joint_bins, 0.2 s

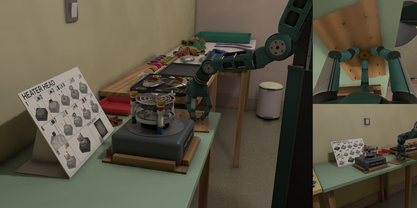R joints 84 11 67 -20 -41 -148, 95 -414 24, 0 0 -100, 27 96 0, 33, tips 0 -25 153, 22 12 153, -21 12 153. Torso joints 839. Base. Camera 1310 316 517, -75 -58 -30, -61 79 1

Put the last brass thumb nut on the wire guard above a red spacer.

128 128 128 128 128 128 41 128 131 128 126 127 128 130 127 128 128 128 128 128
